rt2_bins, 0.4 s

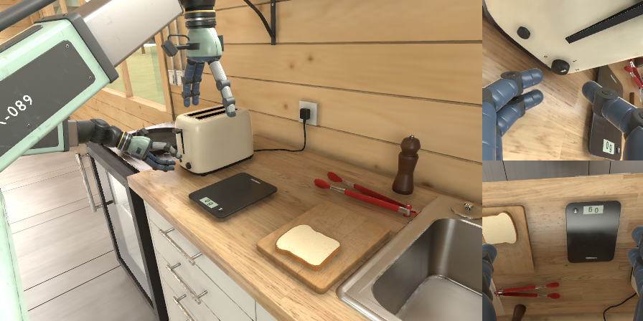R 544 -23 312, 0 0 -100, 0 100 0, 126, tips 0 -75 146, 12 74 147, -12 74 147. L 596 304 68, 77 -36 -53, 20 -66 73, 37, tips 0 28 146, 12 -27 146, -12 -27 146. Camera 200 -555 451, 57 72 -40, 77 -64 -6

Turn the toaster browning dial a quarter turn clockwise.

0 128 128 128 128 128 128 0 128 128 128 128 128 128 128 128 128 128 128 127 128 128 129 178 128 128 128 128 128 128 128 128 128
